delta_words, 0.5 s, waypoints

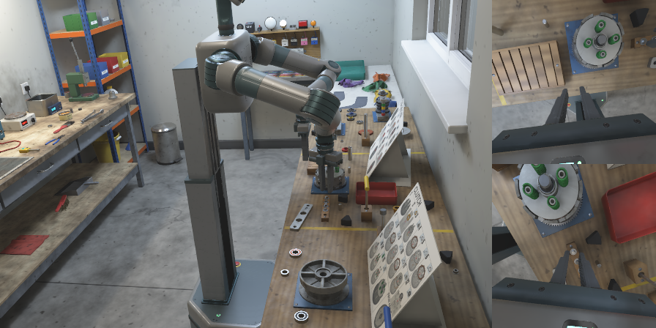R 244 889 1726, 0 100 0, 75 0 -66, 24. L 190 844 1971, 0 100 -1, -20 -1 -98, 29. Base. Camera 953, -4 40 92, 100 10 0

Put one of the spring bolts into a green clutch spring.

R left 1 down 29 away 3 tipaway 0 L down 1 away 1 tipaway 1 B500500500
